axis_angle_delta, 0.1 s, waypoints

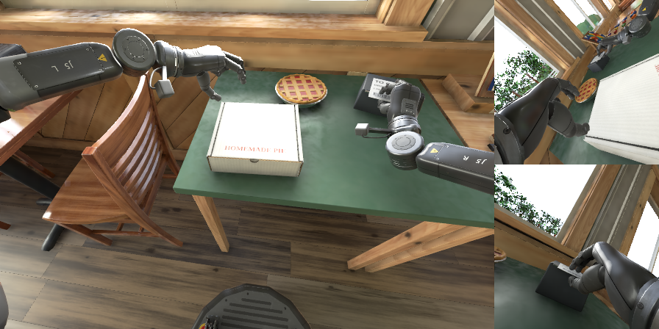R 725 -323 79, 87 -6 -50, 48 -18 86, 12, tips 15 32 124, 24 58 126, 6 61 125, -10 41 66, -22 39 60. L 627 123 147, 35 -34 -87, -43 77 -47, 63, tips 16 -8 124, 23 -85 125, 6 -85 125, -10 -40 66, -21 -39 59. Base. Camera 166 10 441, 59 9 -80, 12 -99 -2

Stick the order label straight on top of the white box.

right position: 0.1 0.0 0.2; rotation: -0.10 0.24 0.97 0.6; gripper: 0.1; thumb: 0.0 0.6 0.0; index: -0.1 -0.6 -0.1; middle: 0.0 -0.7 0.0; ring: 0.0 0.0 -0.1; little: 0.0 0.0 0.0
left position: 0.0 0.0 0.0; gripper: 6.3; thumb: 0.1 0.0 0.0; index: 0.0 0.0 0.0; middle: 0.0 0.1 0.0; little: 0.0 0.0 0.0
base: 0.0 0.0 0.0
